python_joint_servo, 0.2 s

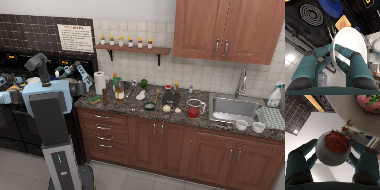R joints 68 17 -42 53 -66 77 -17, 614 -8 245, -1 95 -31, -79 -20 -58, 69, tips 19 -41 130, 19 45 131, -19 44 131, -19 -41 131. L joints 73 86 -67 117 -87 48 -44, 533 291 215, 63 -39 -67, 7 -83 55, 0, tips 18 8 130, 19 -5 130, -19 -8 129, -19 6 130. Torso joints 766. Base. Camera -1511 -342 1161, 83 -22 -51, -25 -97 0
right.servo_j([1.183, 0.305, -0.735, 0.918, -1.156, 1.350, -0.294])
right.gripper.move(0.069)
right.move_thumb(0.019, -0.041, 0.130)
right.move_index(0.019, 0.045, 0.131)
right.move_middle(-0.019, 0.044, 0.131)
right.move_ring(-0.019, -0.041, 0.131)
left.servo_j([1.275, 1.502, -1.174, 2.044, -1.526, 0.833, -0.760])
left.gripper.move(0.000)
left.move_thumb(0.018, 0.008, 0.130)
left.move_index(0.019, -0.005, 0.130)
left.move_middle(-0.019, -0.008, 0.129)
left.move_ring(-0.019, 0.006, 0.130)
torso.move(0.766)
base.move(0.000, 0.000, 0.000)

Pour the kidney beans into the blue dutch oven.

right.servo_j([1.034, 0.341, -0.640, 1.022, -1.067, 1.241, -0.301])
right.gripper.move(0.054)
right.move_thumb(0.019, -0.010, 0.124)
right.move_index(0.019, -0.003, 0.117)
right.move_middle(-0.019, -0.004, 0.117)
right.move_ring(-0.019, 0.005, 0.117)
left.servo_j([1.273, 1.507, -1.174, 2.046, -1.518, 0.826, -0.763])
left.move_thumb(0.018, -0.017, 0.115)
left.move_index(0.019, 0.029, 0.102)
left.move_middle(-0.019, 0.026, 0.105)
left.move_ring(-0.019, -0.028, 0.104)
